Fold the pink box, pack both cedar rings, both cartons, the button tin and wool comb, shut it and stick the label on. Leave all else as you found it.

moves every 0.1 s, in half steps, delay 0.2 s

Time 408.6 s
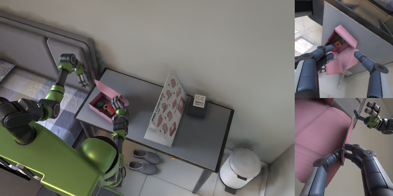C557 R453864487463489592440427468000t500493645i512509646m488506645e460831347 L401859517532589467505534594050t500534645i512467647m488467647e368809433

R503500499e499506502 L501496498e503504504
Re501516498 Le502512505
Re500528496 Le502522505
Re499536493 Le502530505
Re499544493 Le502536508
Re499550493 Le502540508
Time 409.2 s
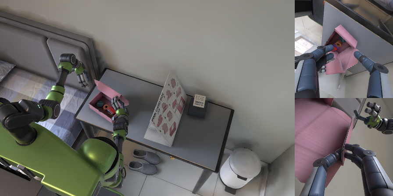C557 R453864487463489592440427468000t500493645i512509646m488506645e460833346 L401859517532589466505534594050t500534645i512467647m488467647e368811434

Re499552493 Le501542510
Re499554493 Le503542511
Rm500485493e500552496 Le502540513
Re499548497 Le502536513
Re500542500 L501498498e503530511
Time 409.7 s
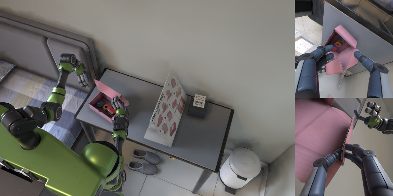C557 R453864487463489592440426468000t500493645i512509646m488506645e460843344 L401859517532589467505534594050t500534645i512467647m488467647e368819435

R501502498e500534500 L499500497e501524510
Re499524502 Le501516507
hold
hold
hold
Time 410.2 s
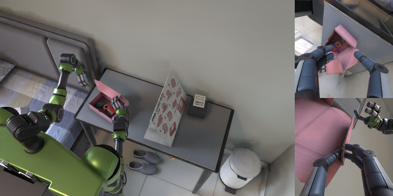C557 R453864487463489592440426468000t500493645i512509646m488506645e460851343 L401859517532589467505534594050t500534645i512467647m488467647e368826436

hold
R504502497 L502500496
R503502495 L502500492 B501501500
R506502489 L504500489 B503503500
R506502485 L504498484 B505504500
R508502482 L506500481 B506506500
R510502478 L508500477 B507507500
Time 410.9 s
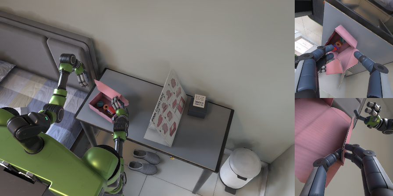C557 R453864487463489592440426468000t500493645i512509646m488506645e460852343 L401859517532589467505534594050t500534645i512467647m488467647e368827436

R510502474 L509500471 B509508500
R511502467 L511498467 B510508500
R513502464 L513500464 B511510500
R514502462 L514498462 B511510500
R513502459 L513498459 B512511500
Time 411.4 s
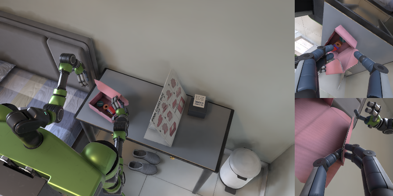C557 R453864487463489592441426468000t500493645i512509646m488506645e458852344 L401859517532589467505534594050t500534645i512467647m488467647e367830438

R513502459 L513498457 B512511500
R514502458 L515498456 B512511500
R514502458 L514500458 B512511500
R514502458i500476488m500486494 L514500458 B512511500
R515502460 L513500459 B511510500
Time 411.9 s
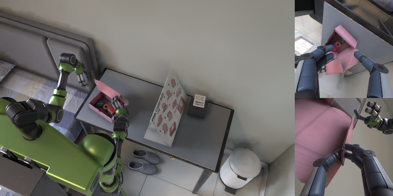C557 R453864487463489592440426468000t500493645i512509646m488506645e455853344 L401859517532589467505533594050t500534645i512467647m488467647e365834440

R514502462 L512500461 B511509500
R513500464 L511498463 B510509500
R511500467 L511498467 B509508500
R510500474 L509498471 B507506500
R509502475 L508498477 B506505500
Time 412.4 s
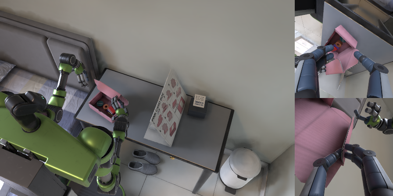C557 R453864487463489592440426468000t500493645i512509646m488506645e451852344 L401859517532589467505533594050t500534645i512467647m488467647e362838442

R508502482 L506498481 B504504500
R506502485 L505498487
B501501500
hold
hold
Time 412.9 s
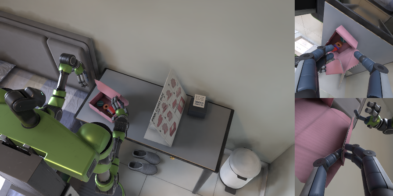C557 R453864487463489592440426468000t500493645i512509646m488506645e449852344 L401859516532589467505534594050t500534645i512467647m488467647e361840442

L501500498
hold
hold
R497492496489504519500t500515492i500486494m500492497 L503496504503502499500
R495486493479510539500t500501500i500498500m500499500 L507492508503506499500
R492480489470514554500t500499500i500501500m500501500 L509488512505508498500
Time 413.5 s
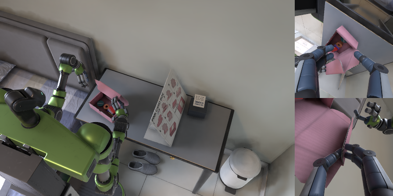C557 R453864486463489592441426468000t500493645i512509646m488506645e449852344 L401859516532589467505534594050t500534645i512467647m488467647e361840442

R495478484467514560500t500498500i500503500m500503500 L510484510508508498500
R502474467465510559500t500497499i500504499m500503499 L509482509508506498500
R509472446465504556500t500491499i500506499m500507500 L509482509508506498500
R516468429467496543500t500484499i500515499m500518500 L509482509508506498500
R518464426472490530500t500478500i500524499m500524501 L510482508508506498500
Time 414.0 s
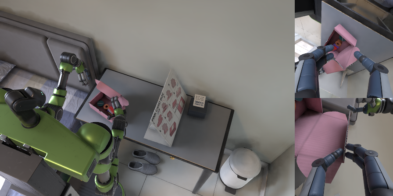C557 R453860483474497596470405489005t500490645i512514647m488510645e449852342 L403857519531590469510530595050t500534645i512467647m488467647e362839444

R517460445482480499500i500518500m500517501 L510480508508506498500
R514460474493472471500i500508500 L509482509508506498500
R516464495500466450500i500500501 L508484511508508498500
R518470508503464440500 L509486512508508498500
R522474510501462436500 L511488513506508497500
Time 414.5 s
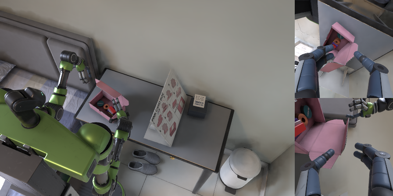C557 R456854472464510593477403502049t500467645i512535646m488532646e446851340 L405853521531591472514524596050t500534645i512467647m488467647e363838445

R525478509499462436500i500499500 L513492514505508498500
R528482507496462436500 L512498516503508499500
R531488506494464437500 L512502516500508500500
R535494508491462438500 L510508515497508501500
R537500507488462439500 L510512515497508501500
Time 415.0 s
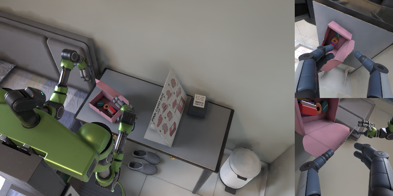C557 R460850474449529581439422490049t500466645i512533647m488532646e449853351 L407852524531591474520521596050t500534645i512467647m488467647e364836447

R541506509484460441500 L509514512497506501500
R540510511481460444500 L509516512496506500500
R539516512477458446500 L509516509495506502500
R537522516472456448500 L509518509495506502500
R532526520469454453500 L509516509495506502500
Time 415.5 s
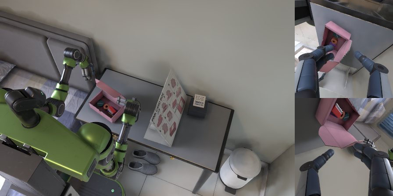C557 R468851476447558562417450476049t500466645i512533647m488532646e454852364 L409855527529591470525524594050t500534645i512467647m488467647e365834451

R526528523465452456500 L509518509495506502500
R519528524462452461500 L509516509495508502500
R514526524462452465500 L510514510496508500500
R509518516472466476500 L507508508497506501500
R504508509484480487500
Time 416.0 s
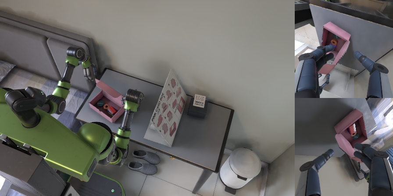C557 R473857479453582533415468459049t500466645i512533647m488532646e460848382 L411858529527590465528527592050t500534645i512467647m488467647e366831454

hold
hold
R499498497
hold
R497506501t500505500i500495500m500495500 L503504495t500495500i500505500m500505500
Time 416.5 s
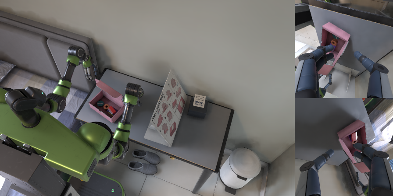C557 R475859481459590516419471449049t500466645i512533647m488532646e461845390 L411860530525589463530529591050t500534645i512467647m488467647e367829455

R491518504 L509516491
R486528508t500505500i500494500 L515526485i500505500m500505500
R483534511t500505500i500494500m500495500 L520532481t500495500i500505500m500505500
R482536513t500505500i500494500m500495500 L521534479i500505500m500505500
R482536513t500505500i500494500 L521536479t500495500i500505500m500505500
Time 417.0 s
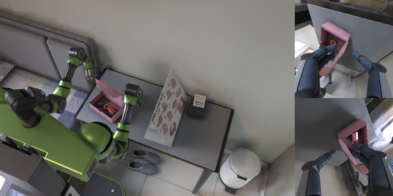C557 R473862482459590516419471449040t500471645i512529647m488528646e461846389 L413862529525589463530529591041t500530645i512471647m488472647e367830454

R485530510t500505500i500494500m500496500 L516530484t500496500i500505500m500505500
R490518506t500505500i500494500m500496500 Lt500496500i500505500m500505500
Rt500505500i500494499m500496500 Lt500496500i500505500m500505500
Rt500505500i500494499m500496500 Lt500496500i500505500m500505500
Rt500505500i500495500m500496500 Lt500496500i500505500m500505500
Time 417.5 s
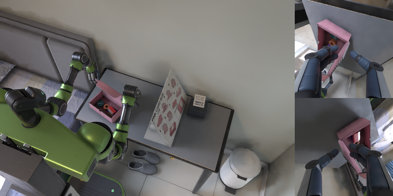C557 R470868484459590516419471449024t500479645i512519647m488521646e459846389 L416868526525589463530529591027t500523645i512479647m488479647e368832451

Rt500505500i500496500m500496500 Lt500496500i500505500m500505500
Rt500505500i500496500m500496500 Lt500496500i500505500m500505500
Rt500505500i500495500m500496500 Lt500496500i500505500m500506500
R498498495502504501500t500505500i500495500m500496500 L497500496501494498500t500496500i500505500m500506500
R496500491505512503500t500505500i500495500m500496500 L495500493498486495500t500496500i500505500m500501499
